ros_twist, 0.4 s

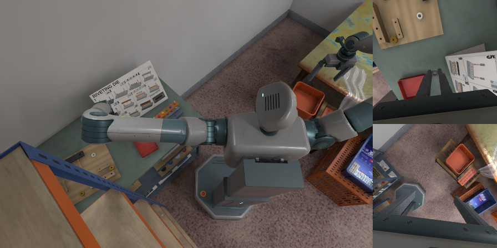R 452 -414 314, 0 0 -100, 0 -100 0, 128. L 201 745 123, -1 2 -100, 87 49 0, 21. Base. Camera -273 287 1253, 42 4 -91, 4 -100 -3

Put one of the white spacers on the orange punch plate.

right_twist: {linear: {x: 0.000, y: -0.001, z: 0.000}, angular: {x: 0.00, y: 0.00, z: 0.00}}
right_gripper: {position: 0.128}
left_twist: {linear: {x: 0.085, y: -0.207, z: 0.060}, angular: {x: 0.00, y: 0.00, z: 0.00}}
left_gripper: {position: 0.000}
cmd_vel: {linear: {x: 0.000, y: 0.000}, angular: {z: 0.000}}
